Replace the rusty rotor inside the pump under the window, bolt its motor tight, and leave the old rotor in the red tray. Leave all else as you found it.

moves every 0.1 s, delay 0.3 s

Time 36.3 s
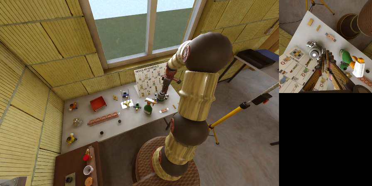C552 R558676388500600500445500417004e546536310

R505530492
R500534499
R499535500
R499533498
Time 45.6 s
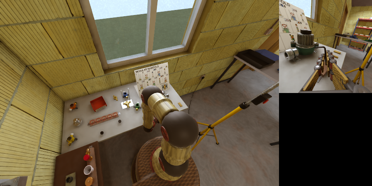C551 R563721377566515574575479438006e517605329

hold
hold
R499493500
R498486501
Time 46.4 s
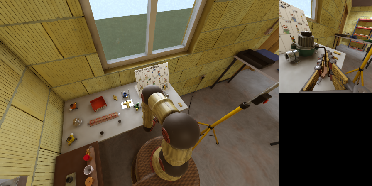C551 R563717377566516574575478438005e517603328

R542488491484512515500
R542492492483513516500
R539495493483513517500
R536496495484513518500
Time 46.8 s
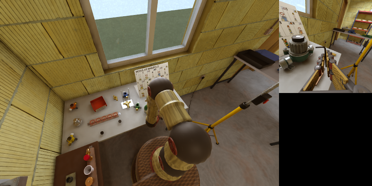C551 R574709375569536563572479434005e528580322

R533496497485513520500
R531498500486513521500
R527500502487513522500
R523502505488512522500
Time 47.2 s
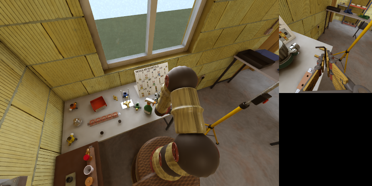C551 R587708373567561543565480427005e539566317

R517503507490510520500
R512503507492508517500
R509503506494508515500
R507502506495507514500
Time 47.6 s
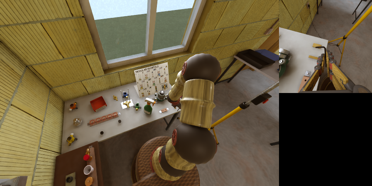C551 R597709374549585519557485419005e551555318

R505503507496507514500
R504503508496506514500
R503504507496506514500
R502505509496506516500
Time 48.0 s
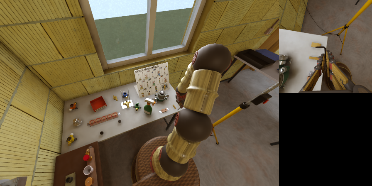C552 R600711376531595507551490414005e561551326

R500506511496507518500
R499508513496508520500
R497515513496507519500
R497521511497506516500
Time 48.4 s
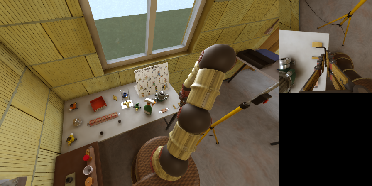C552 R602713380511599499544494410005e570554330

R497522506498503509500
R498517501500501504500
R498510498
R499504497
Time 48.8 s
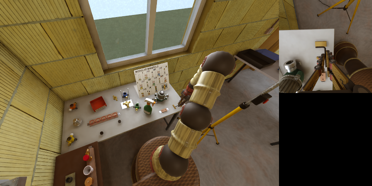C552 R601721386486599494536499407005e580564336

R500500499
hold
hold
hold
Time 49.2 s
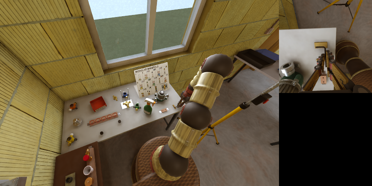C552 R600725386484599494536500407005e582568339

R500501499500501500500
R500504499499501501500
R500506499
R500505500
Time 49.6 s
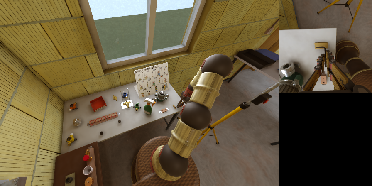C552 R600725386484599494536500407005e582569339

R499504499
R499502498
hold
hold
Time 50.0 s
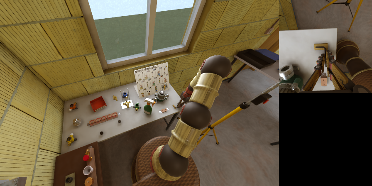C552 R601728386483598493535499406005e583571341

hold
R500499499500500500516
hold
hold
hold
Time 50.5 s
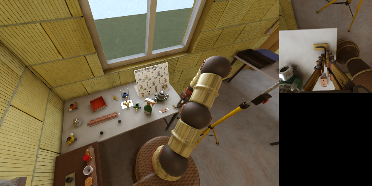C552 R601729386483598493535499406005e584572341

hold
hold
hold
hold
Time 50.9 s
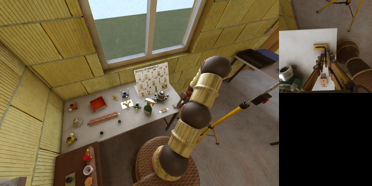C552 R601729386483598493535499406014e584572341

R499490499500500500540
R499480499500500500540
R499467499500500500540
R499459498500500500540
R500452499500500500540
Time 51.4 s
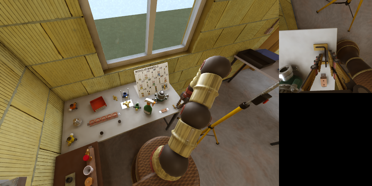C552 R601728386483598493535499406022e584571341

R500451499500500500540
R499452499500500500540
R497454500499503500540
R489464506497517498540
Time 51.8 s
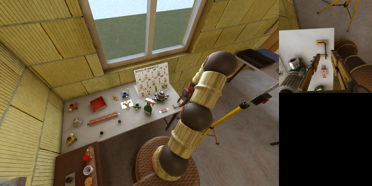C552 R601713386483598493535499406045e580562334

R480477512496533496540
R472491515495543495540
R471496516495546495539
R471499516495547495500
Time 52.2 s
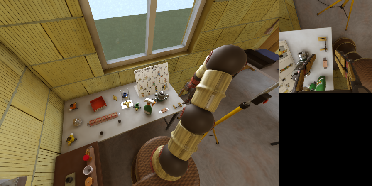C552 R599695387484599493527498404081e574552327

R472498516497547495500
R471498516497547495500
R471498516498547496500
R471498517498547496500
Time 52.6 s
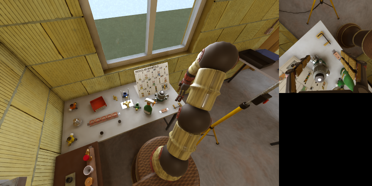C552 R588694394488599494465491407116e567551328

R471498516499548496500
R471498515499548496500
R471498515500547497500
R471499516501547497500
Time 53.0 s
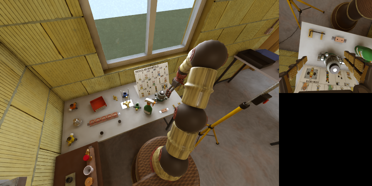C552 R577694401493600497414492449128e560551331

R472500516501545497500
R477508512501536498500
R485516507501525499500
R493522502501513500500
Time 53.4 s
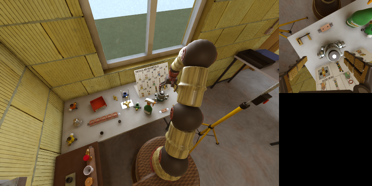C552 R566694408498600499401498514128e553551334

R498522501
R499524498
R499524498
R499522499
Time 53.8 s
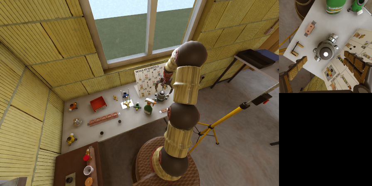C552 R559700412501600500414501551128e549555338

R500518499
R500510499
hold
hold
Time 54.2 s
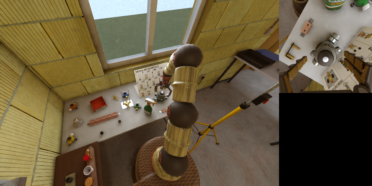C552 R559710412500600500414500551128e550561343

hold
R501501501
R502504504
R503507504
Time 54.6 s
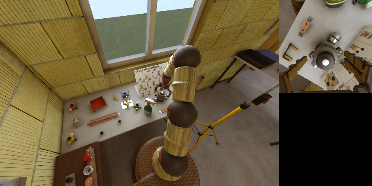C552 R559713412500600500414500551128e550562344

R502507503
R500508500
R500506499
R502503497
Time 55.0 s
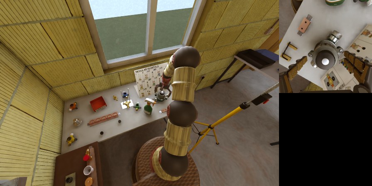C552 R560715414500600500414500551128e551564346

R503500494
R499498487
R493498481
R488498484
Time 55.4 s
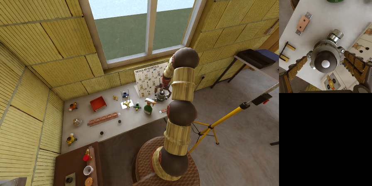C552 R560718414500600500414500551129e551566348

R488498495
R497498509
R506499518
R513499514
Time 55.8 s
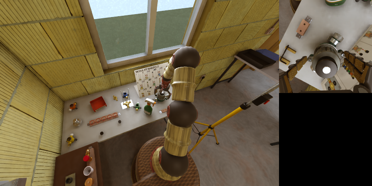C552 R558718409500600501414500552129e550564345

R512499503
R502499487
R492498478
R485498481
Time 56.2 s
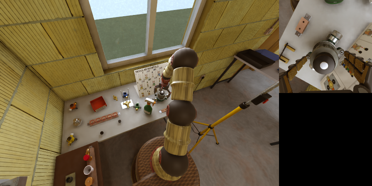C552 R560718415500600500414501551128e551567349

R485499488
R496498509
R507500519
R514499516
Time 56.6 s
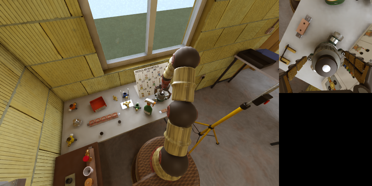C552 R558718409500600500415500552129e550564344

R512499504
R503499487
R493498478
R486498481
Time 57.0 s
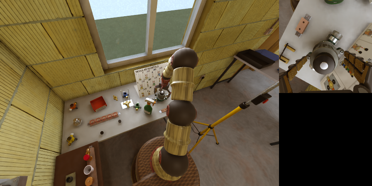C552 R560718415500600500414501552128e551567349

R487498492
R497498510
R507499519
R513499516
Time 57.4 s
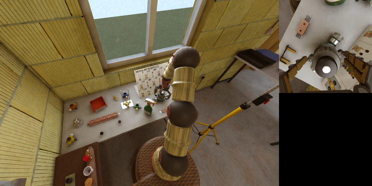C552 R558718409500600501415500552129e550564345

R512500504
R503500487
R493498478
R486498481
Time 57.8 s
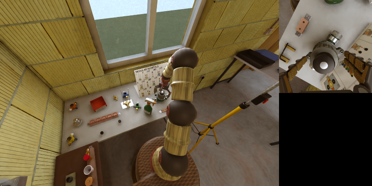C552 R560718415501600500414501552129e550567349

R487498493
R497498510
R507499519
R513498516
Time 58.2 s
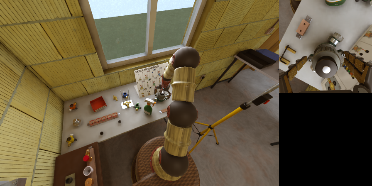C552 R558718409500600500414500552129e550564345

R512498503
R502498487
R493498478
R486498481
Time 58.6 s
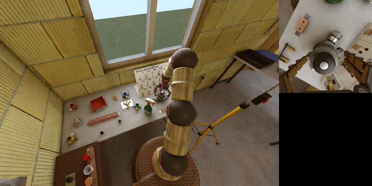C552 R559718415500600499414501551129e550567349

R487498493
R497498510
R507499519
R514498516
